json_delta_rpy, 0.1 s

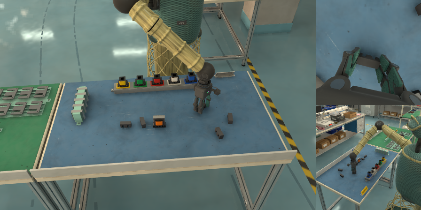R 727 -2 30, 1 0 -100, 65 -76 1, 54. Base. Camera 1687 -350 1027, -71 8 -70, 15 99 -4

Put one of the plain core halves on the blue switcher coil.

{"arm": {"position": {"x": -11.6, "y": -0.1, "z": 12.0}, "rotation": {"roll": 0.0, "pitch": 0.1, "yaw": -2.5}, "grip": 0.40}}
